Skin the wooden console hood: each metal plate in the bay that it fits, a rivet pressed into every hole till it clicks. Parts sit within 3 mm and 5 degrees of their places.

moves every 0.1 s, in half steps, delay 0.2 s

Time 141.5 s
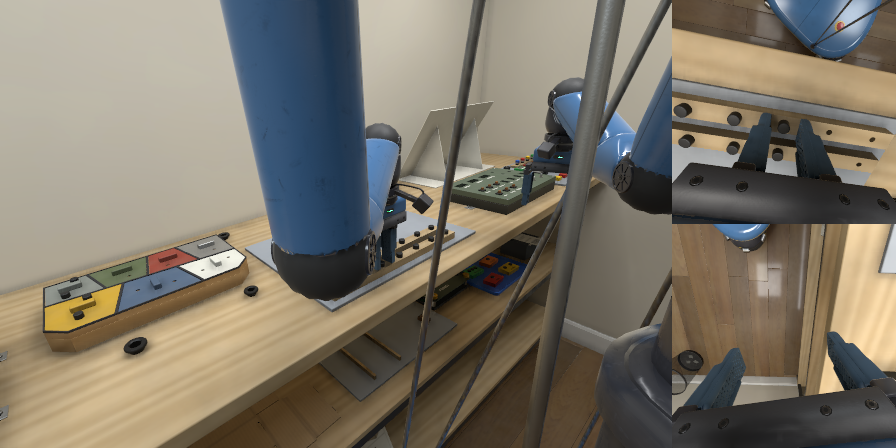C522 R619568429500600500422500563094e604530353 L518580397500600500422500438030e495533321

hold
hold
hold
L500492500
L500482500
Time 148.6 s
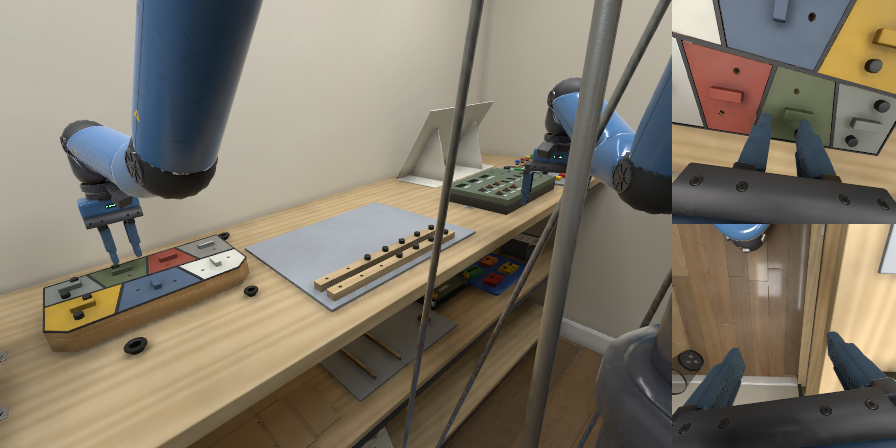C522 R619568429500600500422500563094e604530353 L392571403500600500422500438030e452515350

L635502502
L635500502
L637500503
L637502503
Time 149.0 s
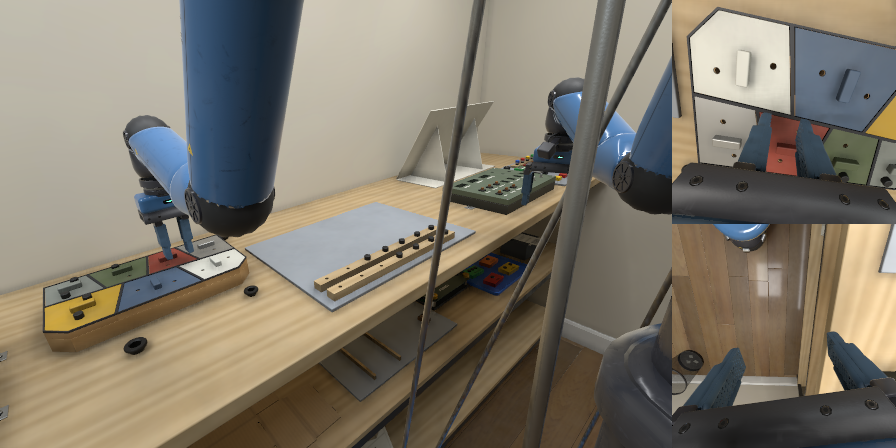C522 R619568429500600500422500563094e604530353 L419571403499600500422499438030e470525342

L635502502
L637502503
L637500505
L635500504
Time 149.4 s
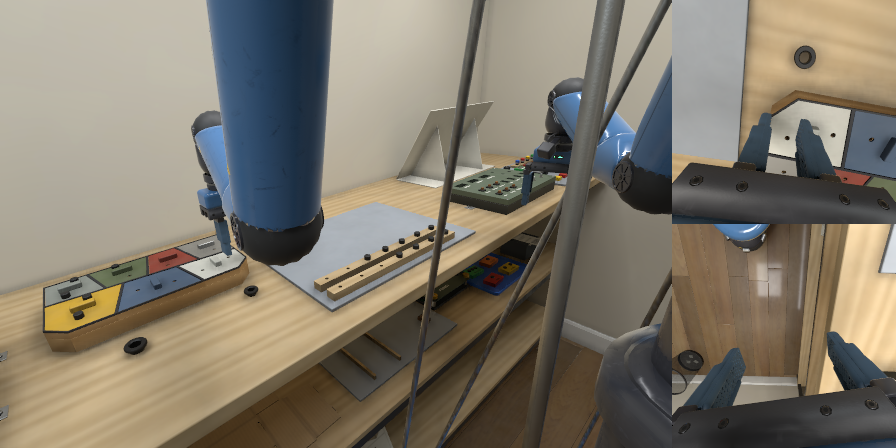C522 R619568429500600500422500563094e604530353 L449571404499600500422499438030e483530334

L635502502
L637502503
L635502504
L624508504
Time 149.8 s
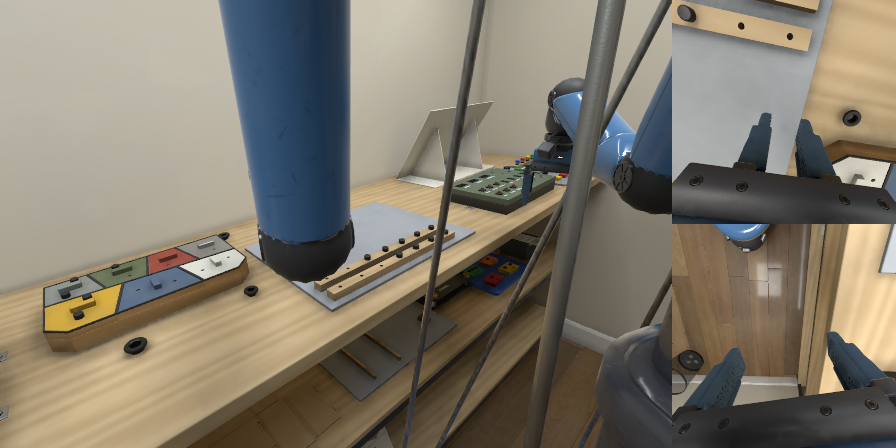C522 R619568429500600500422500563094e604530353 L478571404499600500422499438030e491532328

L609514503
L582518504
L552520502
L525512501
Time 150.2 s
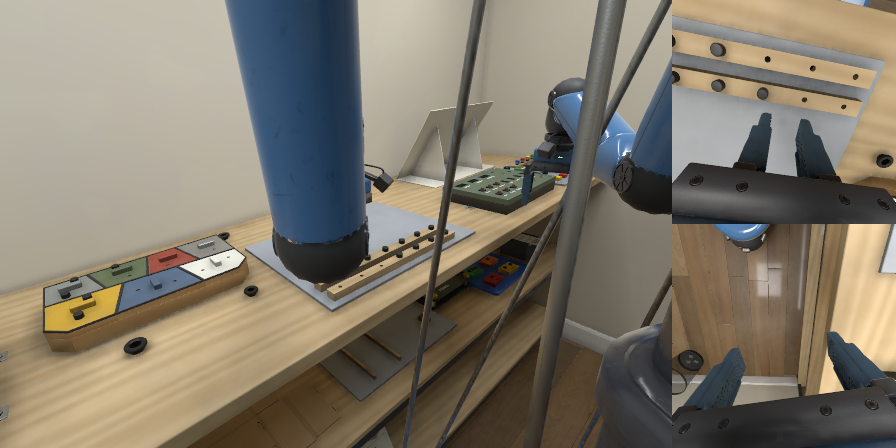C522 R619568429500600500422500563094e604530353 L505572404499600500422499438030e495532327

L508504501
hold
hold
L500510500
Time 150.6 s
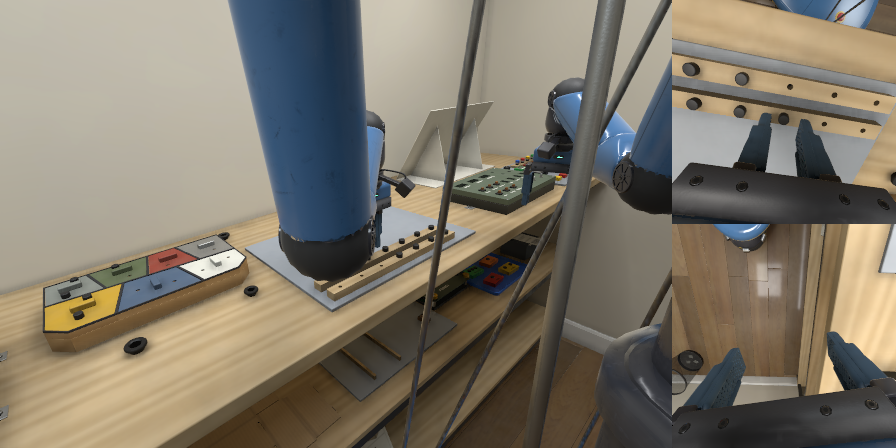C522 R619568429500600500422500563094e604530353 L512575405500600500422500437030e496532328

L500520500
L500524500
L500522500500500500470
L500514500
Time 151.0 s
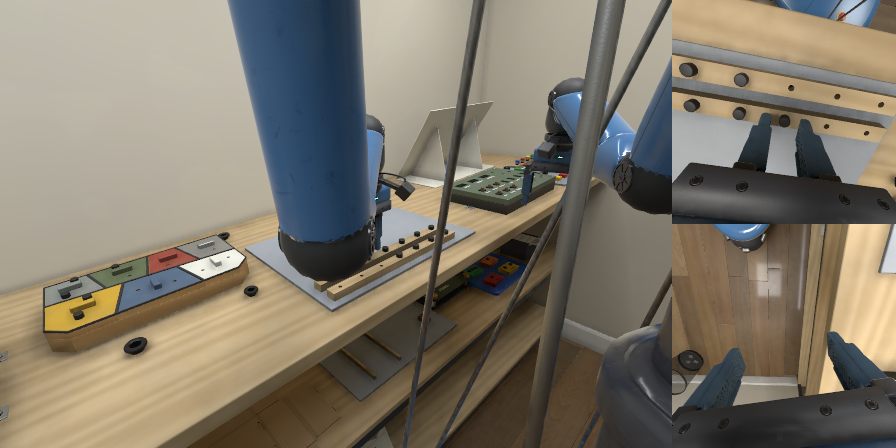C522 R619568429500600500422500563094e604530353 L512577405500600500422500438030e496532328

L500506500
hold
hold
hold
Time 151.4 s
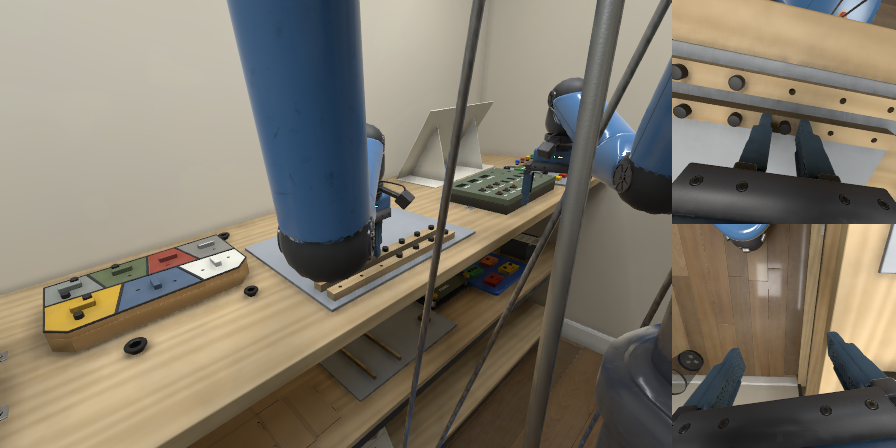C522 R619568429500600500422500563094e604530353 L512581405500600500422500438022e496532327

hold
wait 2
L500492500
L500482500
L494464500
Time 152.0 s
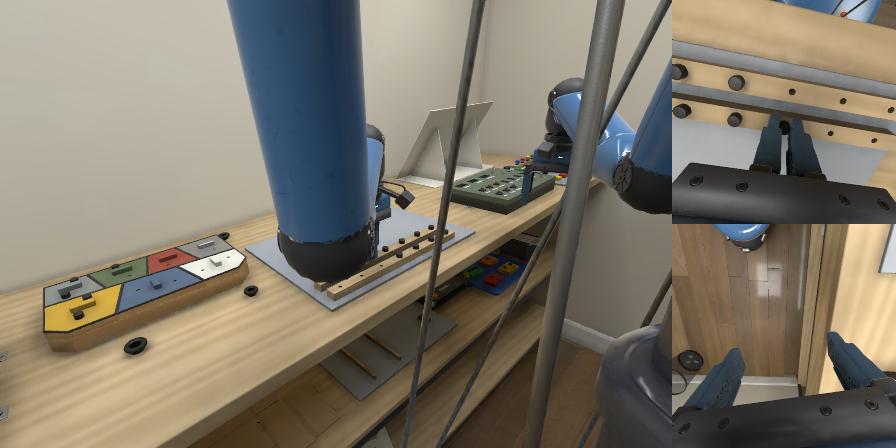C522 R619568429500600500422500563094e604530353 L512581405500600500422500438012e496532327

L484450496
L459450496
L430460494
L400478489
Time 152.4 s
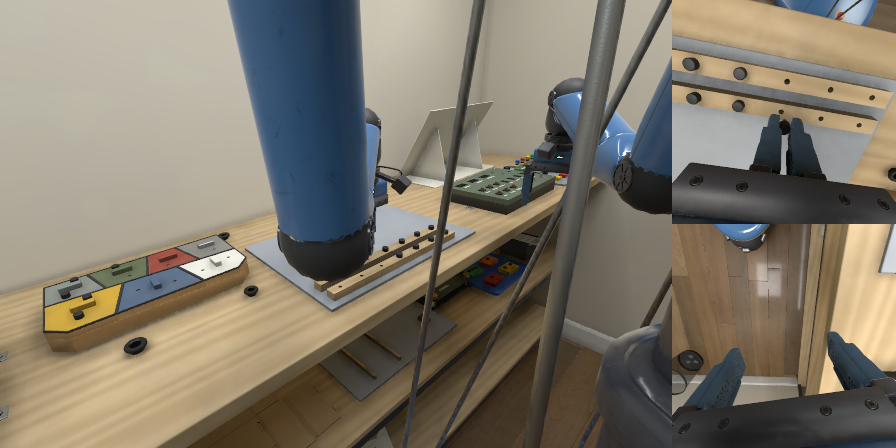C522 R619568429500600500422500563094e604530353 L510572405500600500422500438012e496532328

L379492488
L367498486
L363500485
L362502487
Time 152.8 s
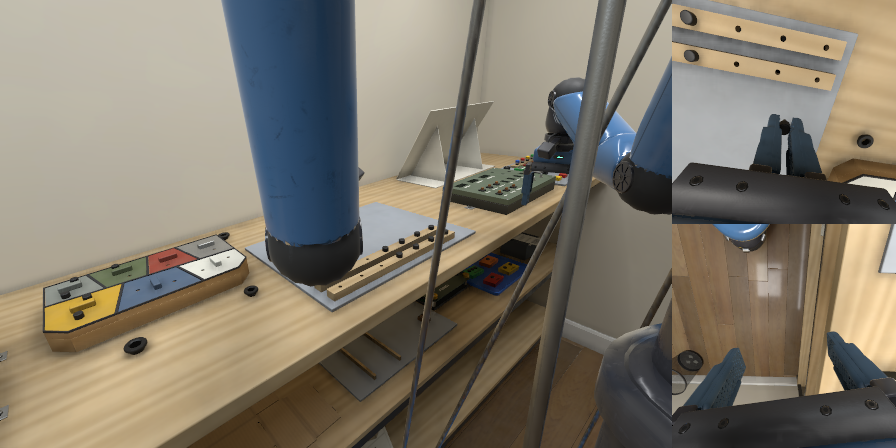C522 R619568429500600500422500563094e604530353 L487568403501600500422501438012e492532327

L362502488
L360500488
L361500486
L361500486
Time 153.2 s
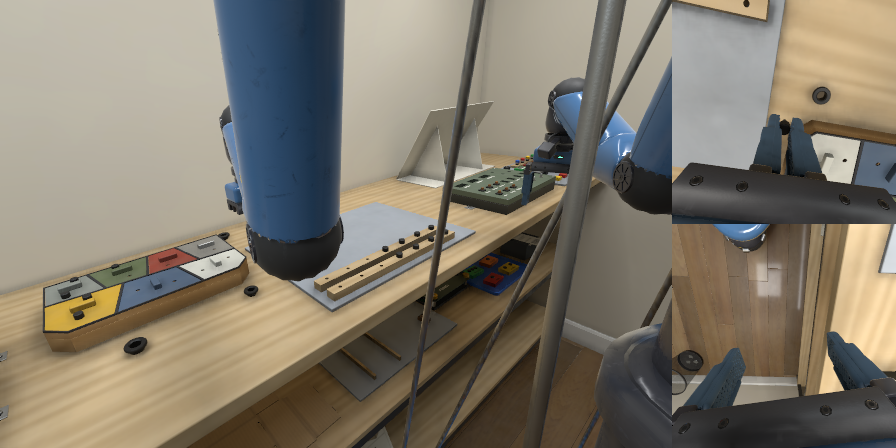C522 R619568429500600500422500563094e604530353 L457568400501600500422501438012e487532329

L361500486
L362500487
L362500488
L368500489
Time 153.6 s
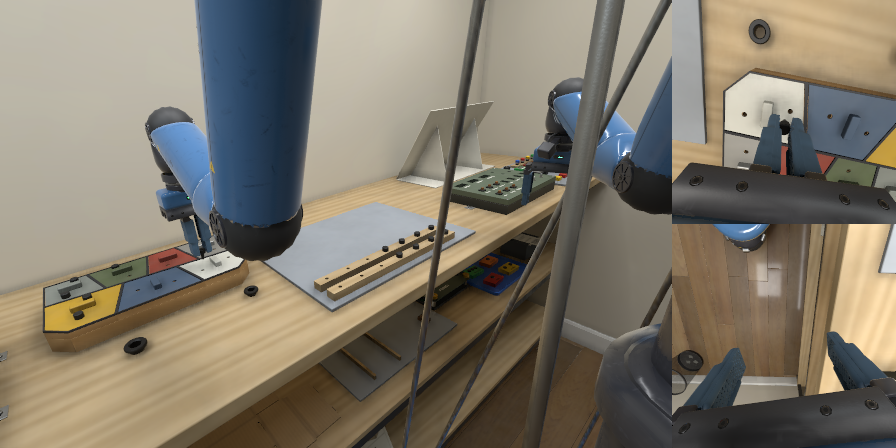C522 R619568429500600500422500563094e604530353 L426568397501600500422501438012e476529336

L381502489
L409506493
L438508495
L469508497
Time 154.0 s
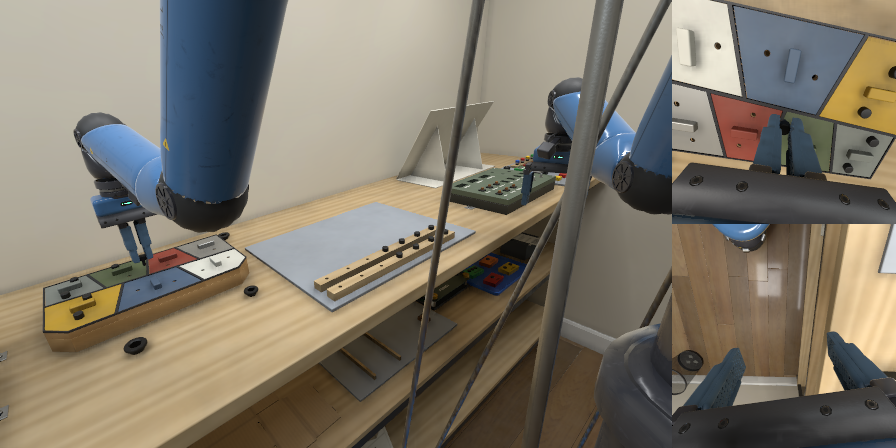C522 R619568429500600500422500563094e604530353 L399568395501600500422500437012e460522343

L490504498
hold
L499500502
hold
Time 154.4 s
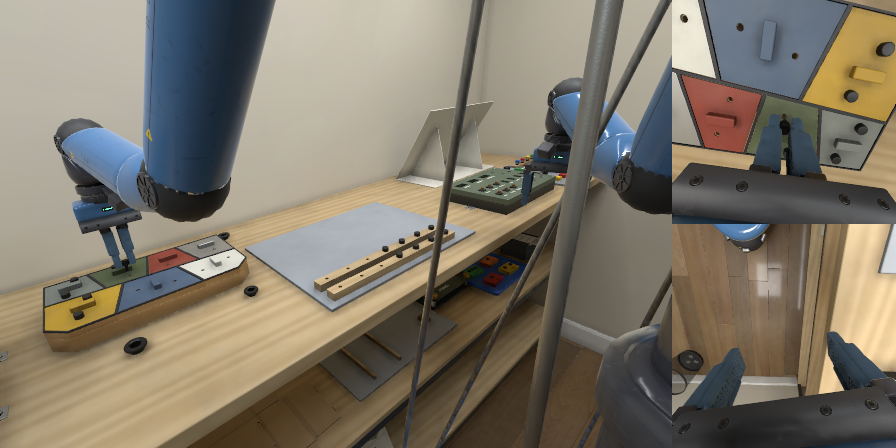C522 R619568429500600500422500563094e604530353 L393570394500600500422500438012e455519344

hold
L500506500
L500514500
L500520500
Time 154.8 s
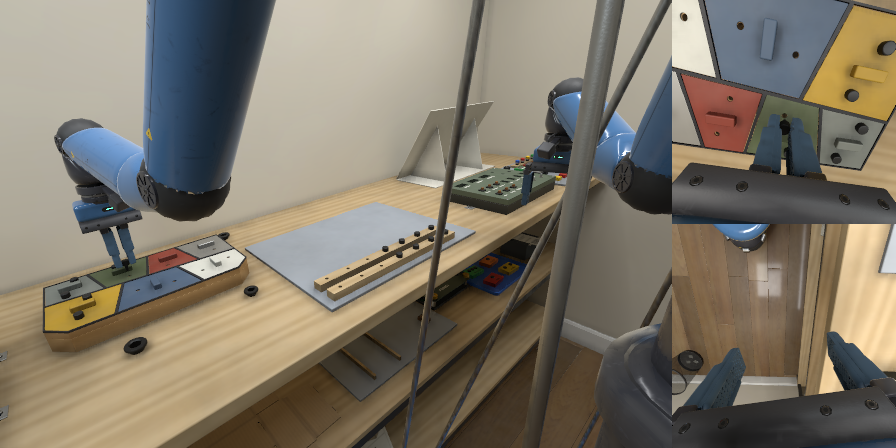C522 R619568429500600500422500563094e604530353 L393570395500600500422500438012e455519345

L500522500
L500522500
L501524498
L500524500
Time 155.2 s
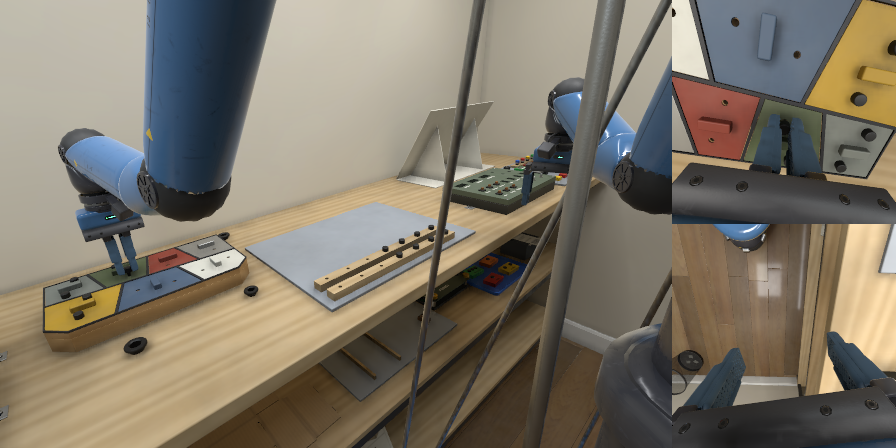C522 R619568429500600500422500563094e604530353 L393574395500600500422500438012e455519345

L500526500
L500526500
L500524500501500498500
L500512500
